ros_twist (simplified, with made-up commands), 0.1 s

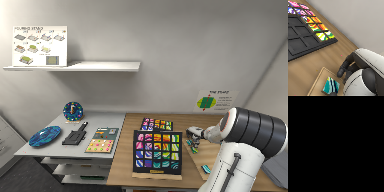R 571 -233 31, 2 0 -100, 99 15 2, 28, tips 23 32 155, 23 101 157, 9 62 105, -14 58 94, -30 55 85. Base. Camera 32 157 792, 87 2 -50, 3 -100 0

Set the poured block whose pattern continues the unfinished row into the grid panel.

twist: {linear: {x: -0.003, y: -0.002, z: -0.001}, angular: {x: 0.00, y: 0.00, z: 0.00}}
gripper: {position: 0.028}
thumb: {thumb_x: 0.000, thumb_y: 0.000, thumb_z: 0.000}
index: {index_x: 0.000, index_y: 0.000, index_z: 0.000}
middle: {middle_x: 0.000, middle_y: 0.000, middle_z: 0.000}
ring: {ring_x: 0.000, ring_y: 0.000, ring_z: 0.000}
little: {little_x: 0.000, little_y: 0.000, little_z: 0.000}
cmd_vel: {linear: {x: 0.000, y: 0.000}, angular: {z: 0.00}}
